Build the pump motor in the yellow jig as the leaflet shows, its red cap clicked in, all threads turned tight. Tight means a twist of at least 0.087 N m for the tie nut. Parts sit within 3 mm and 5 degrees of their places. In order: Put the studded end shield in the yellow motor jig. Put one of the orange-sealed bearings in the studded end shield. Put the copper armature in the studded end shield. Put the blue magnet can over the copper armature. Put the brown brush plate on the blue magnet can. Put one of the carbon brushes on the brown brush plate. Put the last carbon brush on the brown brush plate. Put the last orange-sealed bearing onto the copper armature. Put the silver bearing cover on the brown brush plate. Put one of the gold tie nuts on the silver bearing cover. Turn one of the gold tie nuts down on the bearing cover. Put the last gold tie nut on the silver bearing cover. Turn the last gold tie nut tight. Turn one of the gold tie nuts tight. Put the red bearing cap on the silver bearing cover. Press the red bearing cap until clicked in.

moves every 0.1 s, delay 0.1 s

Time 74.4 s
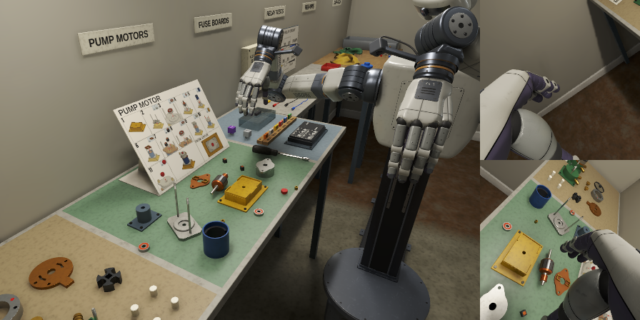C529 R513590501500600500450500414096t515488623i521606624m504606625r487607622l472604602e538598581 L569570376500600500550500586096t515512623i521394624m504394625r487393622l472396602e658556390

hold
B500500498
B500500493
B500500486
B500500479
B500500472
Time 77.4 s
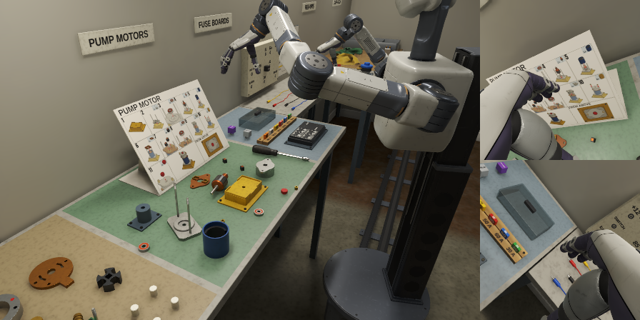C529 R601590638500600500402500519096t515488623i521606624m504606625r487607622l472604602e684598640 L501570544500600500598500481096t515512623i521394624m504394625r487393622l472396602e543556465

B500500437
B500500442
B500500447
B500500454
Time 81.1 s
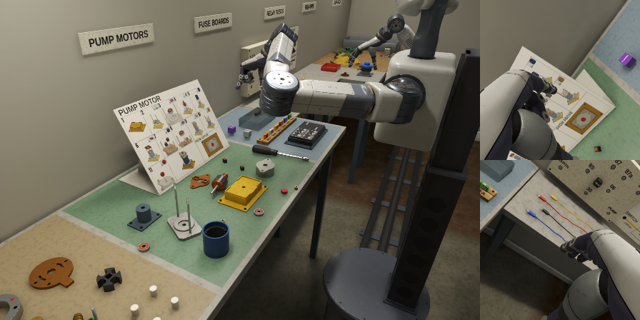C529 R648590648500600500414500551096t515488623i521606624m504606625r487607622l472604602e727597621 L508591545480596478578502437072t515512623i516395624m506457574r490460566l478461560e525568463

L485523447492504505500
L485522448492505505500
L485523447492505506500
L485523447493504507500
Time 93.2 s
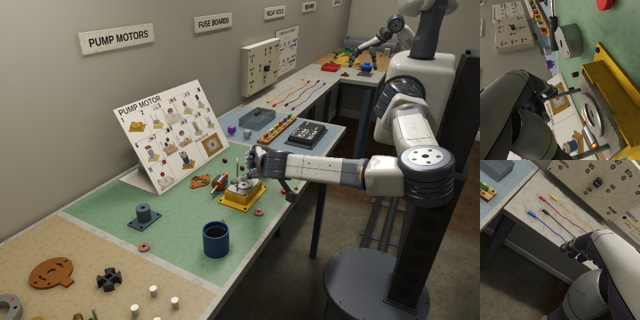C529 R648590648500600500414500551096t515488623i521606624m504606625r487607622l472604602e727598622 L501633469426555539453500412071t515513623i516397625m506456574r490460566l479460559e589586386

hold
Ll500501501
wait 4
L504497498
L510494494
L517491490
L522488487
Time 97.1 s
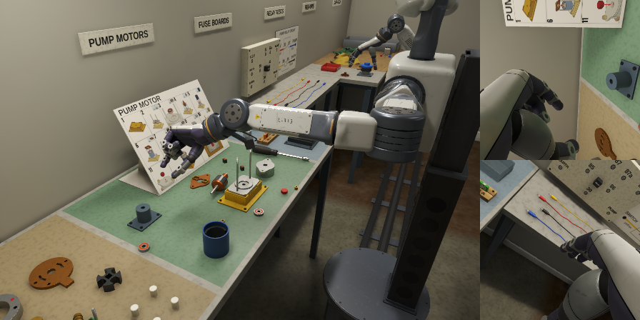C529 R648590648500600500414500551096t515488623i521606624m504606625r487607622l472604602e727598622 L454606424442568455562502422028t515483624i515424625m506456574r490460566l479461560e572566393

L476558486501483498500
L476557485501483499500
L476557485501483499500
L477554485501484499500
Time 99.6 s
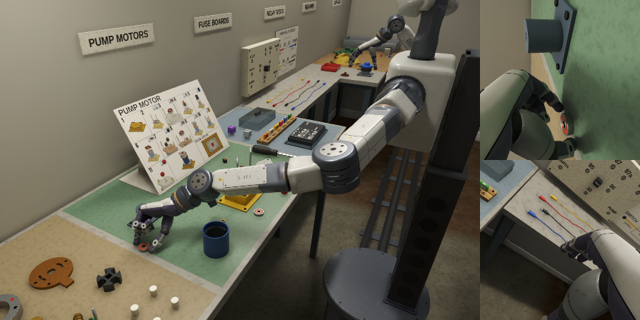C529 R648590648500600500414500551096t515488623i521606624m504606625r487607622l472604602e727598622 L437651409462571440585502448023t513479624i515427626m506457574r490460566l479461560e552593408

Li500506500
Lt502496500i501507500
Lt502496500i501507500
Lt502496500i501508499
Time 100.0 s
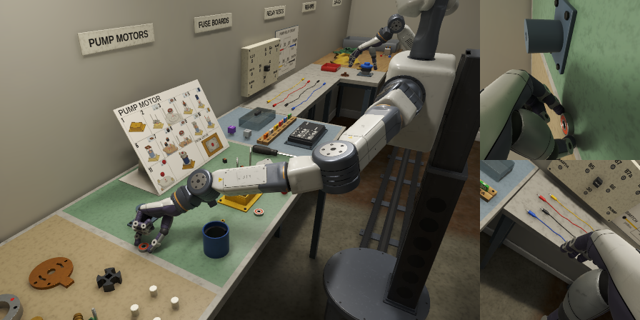C529 R648590648500600500414500551096t515488623i521606624m504606625r487607622l472604602e727598622 L437651409462571440585502448017t513476624i515432626m506457574r490460566l479461560e552593408

Lt501498500i501508499
Lt502496499i501507498r500500499
Lt502491498i501510497m500500498r500500497l500500498
Lt502487497i502513496m500500497
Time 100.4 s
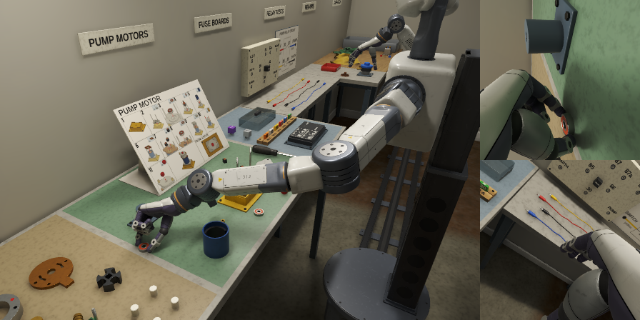C529 R648590648500600500414500551096t515488623i521606624m504606625r487607622l472604602e727598622 L437651409462571440585502448015t514475624i515435626m506457574r490460566l479461560e552593408

L500498499m500500497r500500497l501500497
L500494500m500500497r500500497l501499497
L500488500m500500497r500500497
L500484500t501491498i501508498m500500497r500500497l500500498
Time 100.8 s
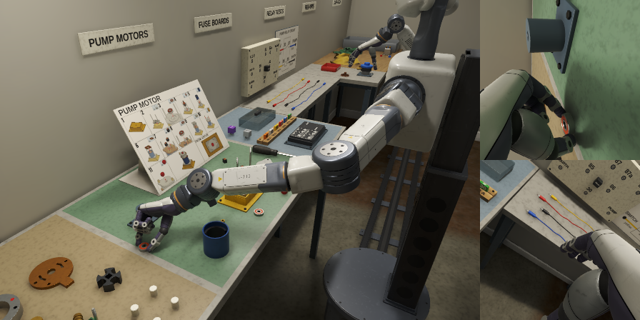C529 R648590648500600500414500551096t515488623i521606624m504606625r487607622l472604602e727598622 L437650409462571440585501448014t514475624i515436625m506456570r490460562l479461556e552593407

L500487500t501494499i501505499m500500497r500500497l500500498
Lm500500497r500499498
L500499500l500499499
hold
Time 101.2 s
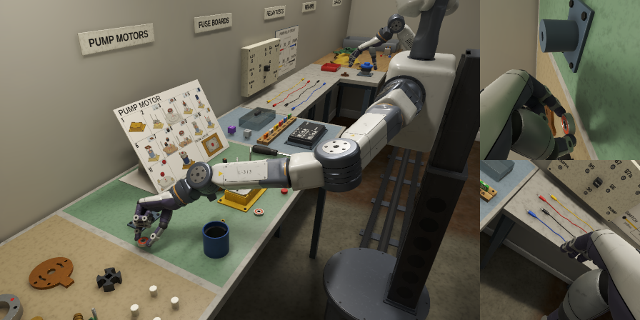C529 R648590648500600500414500551096t515488623i521606624m504606625r487607622l472604602e727598622 L437646409462571440585501448015t514475624i515435626m506456567r490459559l479460554e552591407

hold
R500499500 L500499500e500495500
R500496500e501495499 L500495500e499492500
R500490500e501489499 L500490500e499488500
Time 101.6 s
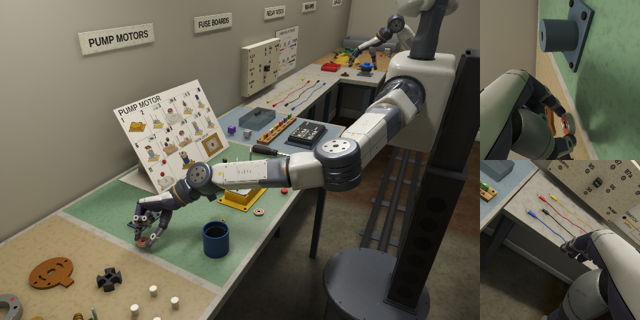C529 R648590648500600500414500551096t515488623i521606624m504606625r487607622l472604602e727598622 L437646409462571440585501448015t514475624i515435626m506456566r490459559l479460554e552591406

R500485500e501484499 L500485500e500485500
R500479500e500480500 L501480500e500480500
R500475500e499476501 L500474500e500476500
R500470500e498473503 L500470500e500473499
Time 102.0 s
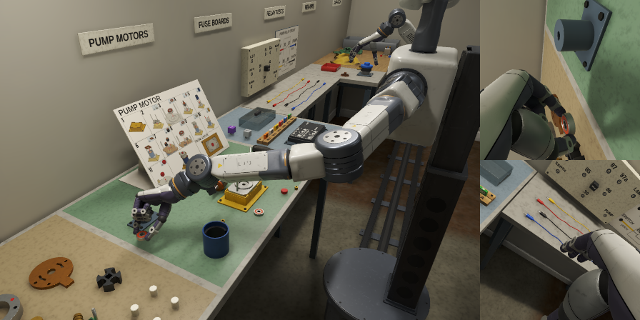C529 R648584648500600500414500551096t515488623i521606624m504606625r487607622l472604602e727592622 L437640409462571440585501448015t514475624i515435626m506456566r490459559l479460554e552585406

R500471500e498473503 L500470500e500474499
R500474500e499475502 L500473500e500475500
R500476500e500477500 L500476500e500477500
R500476500e500476499 L500476500e500476500
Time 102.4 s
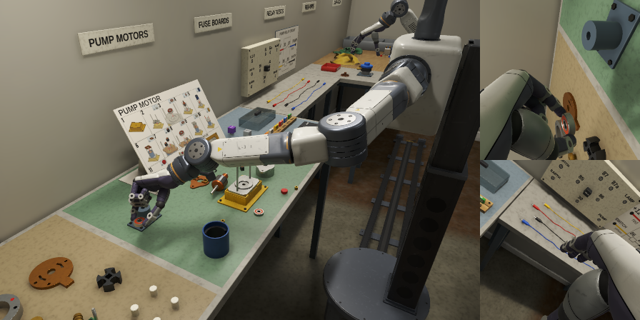C529 R648573648500600500414500551096t515488623i521606624m504606625r487607622l472604602e726583623 L437629409462571440585501448015t514475624i515435626m506456566r490459559l479460554e553575406

R500476500e501476499 L500476500e500475500
R500476500e501475499 L500475501e500475500
R501477500e501476499 L500476500e499476500
R500477500e500477500 L500478500e500477500
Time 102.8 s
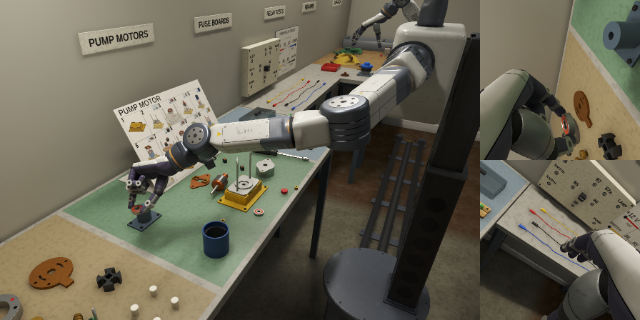C529 R648564648500600500414500551096t515488623i521606624m504606625r487607622l472604602e726573623 L437619409462571440585501448015t514475624i515435626m506456566r490459559l479460554e553566406

R500477500e500478500 L500478500e500477500
R500477500e500477500 L500477500e500477500
R500478500e500478499 L500477500e500477500
R500476500e500476500 L500476500e500476500
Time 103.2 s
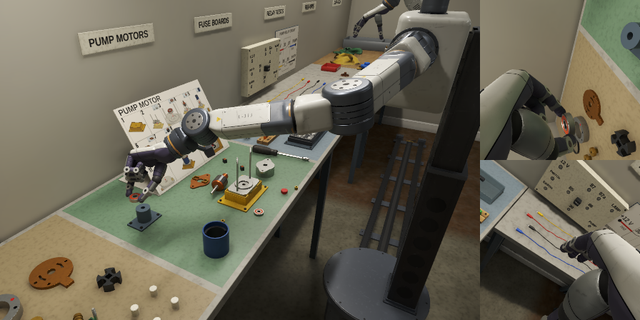C529 R648555648500600500414500551096t515488623i521606624m504606625r487607622l472604602e726564623 L437611409462571440585501448015t514475624i515435626m506456566r490459559l479460554e553557406

R500475500e500475500 L500475500e500475500
R500475500e500475500 L500475500e500475500
R500476500e500476500 L500476500e500476500
R500477500e500477499 L500477500e500477500
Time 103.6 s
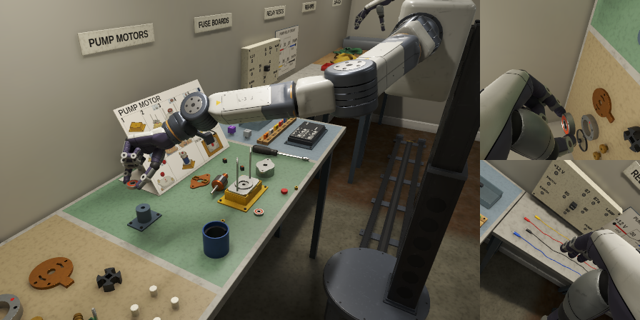C529 R648546648500600500414500551096t515488623i521606624m504606625r487607622l472604602e726555623 L437602409462571440585501448015t514475624i515435626m506456566r490459559l479460554e552548406

R500476500e500475500 L500476500e500476500
R500477500e500476500 L500476500e500476500
R500477500e500477500 L500477500e500477500
R500479500e501478498 L500479500e500477501
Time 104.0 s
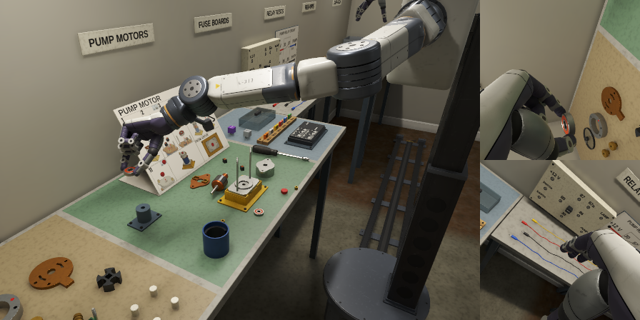C529 R648537648500600500414500551096t515488623i521606624m504606625r487607622l472604602e726546623 L437593409462571440585501448015t514475624i515435626m506456566r490459559l479460554e552539406

R500483500e503479496 L500483500e499478501
R500488500e503485496 L500488500e499484501
hold
L501498500
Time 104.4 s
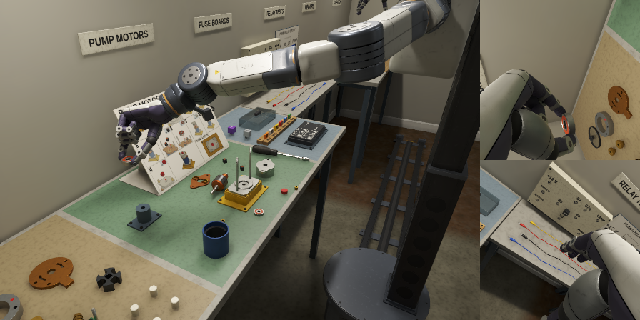C529 R648531648500600500414500551096t515488623i521606624m504606625r487607622l472604602e727539622 L437587409462571440585501448015t514475624i515435626m506456566r490459559l479460554e552531407

hold
hold
hold
L508500505499503502500
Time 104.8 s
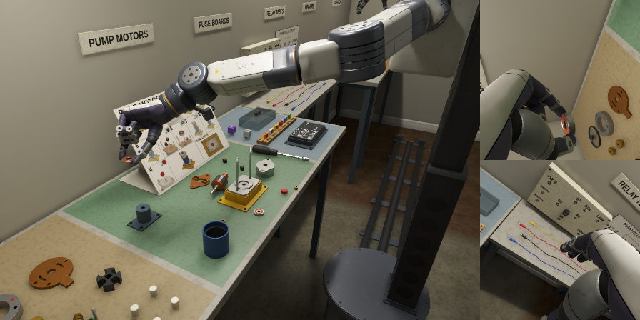C529 R648531648500600500414500551096t515488623i521606624m504606625r487607622l472604602e727538622 L437587409462571440585501448015t514475624i515435626m506456566r490459559l479460554e552530406

L517502510499507505500
L528504515498512508500
L533504518498515510500
L535504520499516509500t500493499m500500501
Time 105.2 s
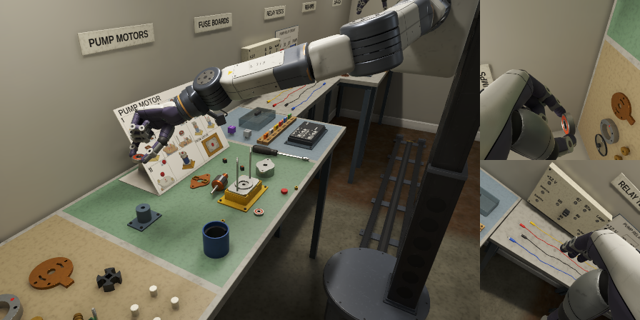C529 R647531648500600500414500551096t515488623i521606624m504606625r487607622l472604602e727538622 L443588413451566443579506439015t514475624i515435626m506456566r490459559l479460554e557527402

L534505520500516508500
L533506520500515508500t501492498i501507498r500499500
L534507521500516508500t501490498i501508498m500499499r500499499l500499499
L536506522500517508500t501489497i501510497m500499498r500499498
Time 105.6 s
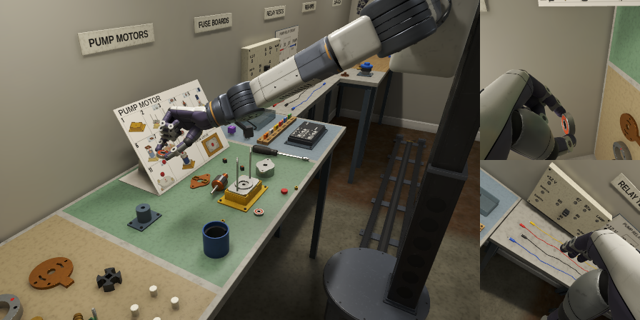C529 R648531648500600500414500551096t515488623i521606624m504606625r487607622l472604602e727538622 L456589421434559454564513425014t514475624i516435626m506456567r490459559l479460554e564516397

L538505522500518508500t501488497i501511497m500500497l500499498
L540505524500519507500i501512497m500500497r499499498
L542506525501520506500t501488497
L542506525500521505500i502512497m500499499
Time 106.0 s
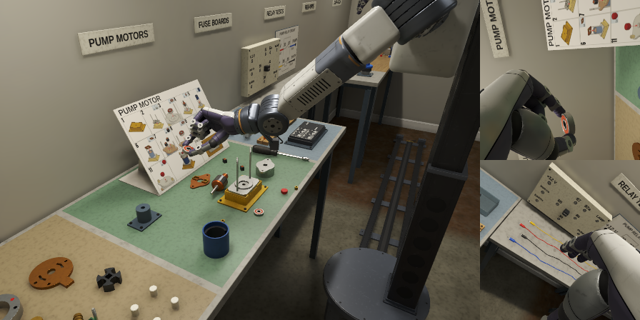C529 R648531648500600500414500551096t515488623i521606624m504606625r487607622l472604602e727538622 L470591430419552471543518412014t514474624i515435626m507456563r490458557l478458552e567510395

L543507526500521504500r500499499l500500499
L541509525499521503500
L539513524499521502500
L537517522498521501500
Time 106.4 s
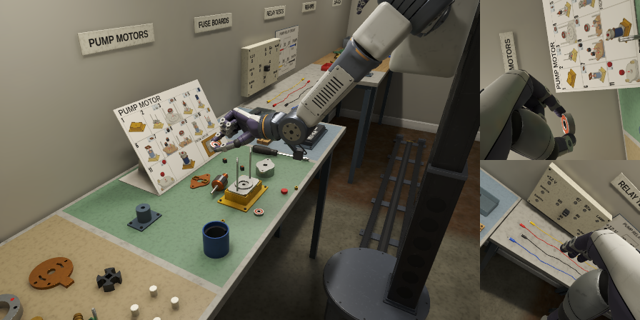C529 R648531648500600500414500551096t515488623i521606624m504606625r487607622l472604602e727538622 L486594440412548494517520404014t514474624i515435626m507455563r490457556l478458551e569506394

L535522521497521500500
L532526520496520499500
L529531518495520498500
L527533517495520498500t500491498i501509498
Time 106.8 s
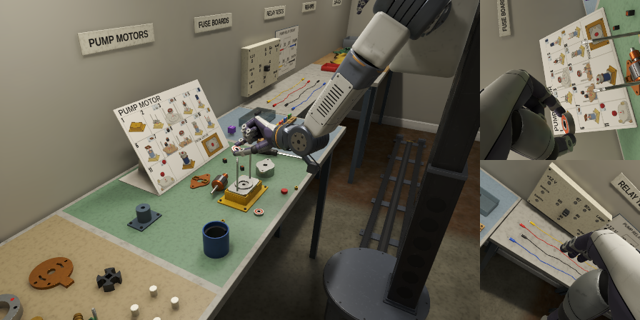C529 R648531648500600500414500551096t515488623i521606624m504606625r487607622l472604602e727538622 L499602449414548515491516402014t514474624i515435626m507455563r490457556l478458551e568508395

L527535516494520497500t500492498i501508498
L526534516493519497500l501500501
L525533515492519497500t500493498i501508498m500500501r500501501
L521533516492518498500t501494499i501506499m500501502
